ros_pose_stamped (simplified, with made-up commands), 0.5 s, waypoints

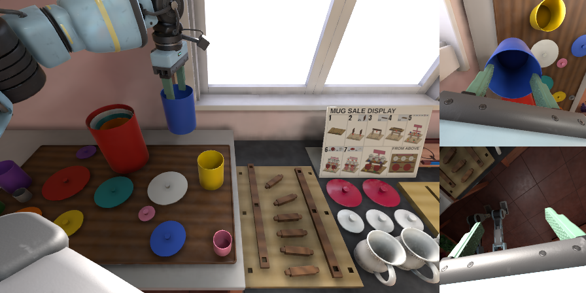R 328 -302 317, 0 0 -100, 1 -100 0, 110. L 631 356 276, 0 0 -100, -99 -16 0, 66. Base. Head 24 43. Camera 207 34 555, 66 29 -69, 41 -91 0
right_pose: {position: {x: 0.3278, y: -0.3016, z: 0.3166}, orientation: {x: -1.000, y: -0.004, z: -0.002, w: 0.001}}
right_gripper: {position: 0.1100}
left_pose: {position: {x: 0.6306, y: 0.3558, z: 0.2760}, orientation: {x: -0.760, y: 0.650, z: 0.000, w: 0.003}}
left_gripper: {position: 0.0658}
base: {forward: 0.0000, left: 0.0000, turn_left: 0.000}
head: {pan: 0.419, tilt: 0.759}

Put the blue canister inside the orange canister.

right_pose: {position: {x: 0.3277, y: -0.3018, z: 0.3167}, orientation: {x: -1.000, y: -0.004, z: -0.002, w: 0.001}}
left_pose: {position: {x: 0.5983, y: 0.4210, z: 0.3435}, orientation: {x: -0.800, y: 0.600, z: 0.000, w: 0.002}}
left_gripper: {position: 0.0689}
base: {forward: 0.0000, left: 0.0002, turn_left: 0.000}
head: {pan: 0.419, tilt: 0.760}
